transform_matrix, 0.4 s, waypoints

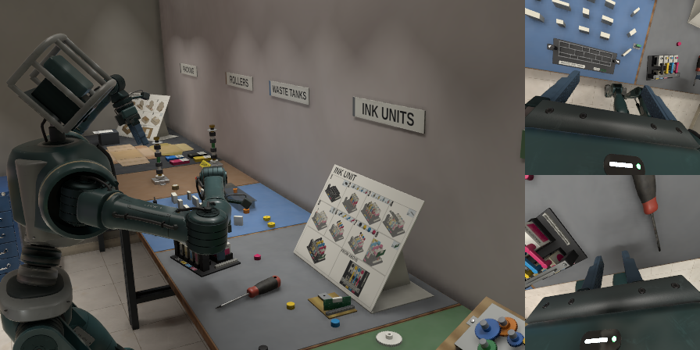R 386 -161 102, 0 1 -100, -1 -100 -1, 34. L 316 387 319, 33 -16 -93, -3 -99 16, 110. Base. Camera -49 -1510 703, 38 89 -27, 92 -40 -4
right matrix: 1.000 -0.010 0.004 0.386 -0.010 -1.000 0.008 -0.161 0.003 -0.008 -1.000 0.102; gripper: 0.034
left matrix: 0.945 -0.025 0.325 0.316 0.028 -0.987 -0.159 0.387 0.325 0.160 -0.932 0.319; gripper: 0.110
base: 0.000 0.000 0.000

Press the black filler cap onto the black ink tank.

right matrix: 0.992 -0.130 0.004 0.380 -0.130 -0.992 0.006 -0.261 0.003 -0.007 -1.000 0.102
left matrix: 0.945 -0.025 0.325 0.316 0.028 -0.987 -0.158 0.387 0.325 0.158 -0.932 0.319
